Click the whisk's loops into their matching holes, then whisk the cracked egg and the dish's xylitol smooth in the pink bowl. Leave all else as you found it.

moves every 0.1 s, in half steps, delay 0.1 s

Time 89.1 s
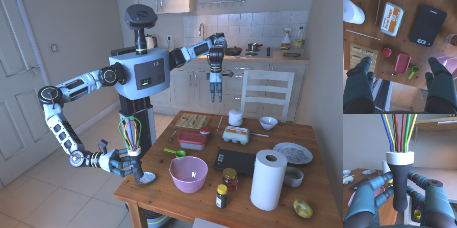C527 R458629398598500480480500402021t519482629i519519630m481519630r481482630e365585460 L555617515500600500489500401112t519566631i519434631m481434631r481566631e573559588

R497494507
hold
hold
hold
hold
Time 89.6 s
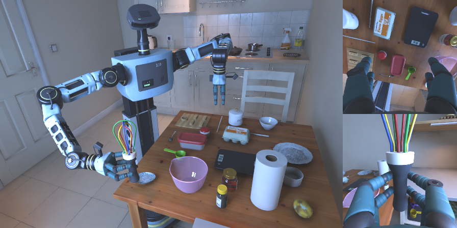C527 R456628397597500478478500403021t519482629i519519630m481519630r481482630e365585459 L555616510501600500486500401112t519566631i519434631m481434631r481566631e575559584

hold
hold
hold
hold
hold
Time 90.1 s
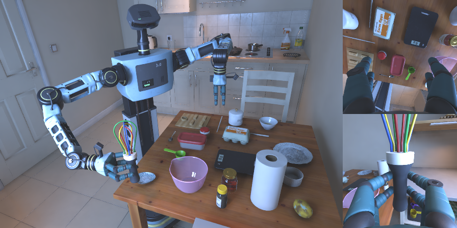C527 R457628396597500477477500403021t519482629i519519630m481519630r481482630e365585459 L556616510500600500486500401112t519566631i519434631m481434631r481566631e575559584

hold
L515504510498502499500
L532508521500506497500
L562518537497510495500
L588526553496516492500
